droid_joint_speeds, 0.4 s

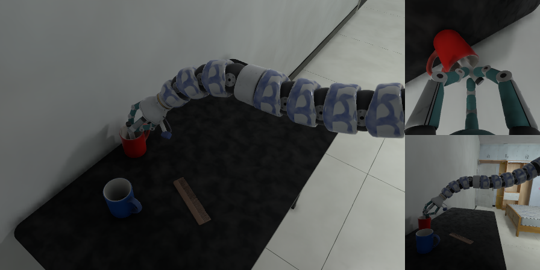R joints -17 19 -12 7 13 -17 -50, 790 447 127, 26 65 -71, 9 71 69, 12, tips 0 -15 146, 12 4 144, -13 4 143. Torso joints 645. Camera 49 469 833, 65 -23 -72, -32 -95 1

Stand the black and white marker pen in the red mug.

[0.00, 0.00, 0.00, 0.00, 0.00, 0.00, 0.00, 0.92, 0.000, -0.003, 0.000, 0.035, 0.005, 0.015, -0.033, 0.005, 0.015, 0.000]
